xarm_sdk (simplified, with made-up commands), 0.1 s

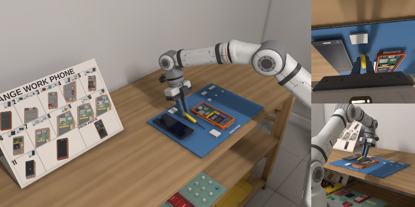R 671 22 35, -38 12 -92, -30 -95 0, 14. Camera 306 948 775, 39 -72 -58, -88 -47 0
arm.set_servo_cartesian([670.9, 22.0, 34.9, 180.0, 23.6, -17.5])
arm.set_gripper_position(107)

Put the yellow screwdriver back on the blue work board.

arm.set_servo_cartesian([672.8, 22.1, 24.8, 180.4, 21.1, -17.4])
arm.set_gripper_position(90)
